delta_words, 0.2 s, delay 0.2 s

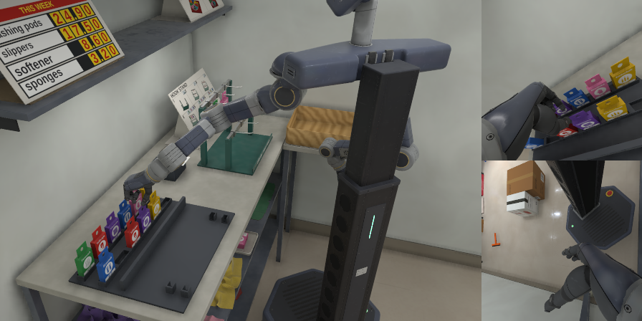R 538 965 1427, 87 43 25, -20 76 -62, 96, tips 15 -12 123, 21 106 124, 4 106 125, -13 107 122, -28 104 102. L -329 794 1069, -11 99 2, 98 11 -18, 7, tips 15 -31 124, 16 -62 126, 7 -44 74, -10 -40 66, -21 -39 60. Base. Camera 944, 1 51 86, 100 -1 0

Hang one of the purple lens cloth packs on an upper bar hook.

R right 0 L right 1 away 1t500500500i500500500m500500500r500500500l501500499 B500500500
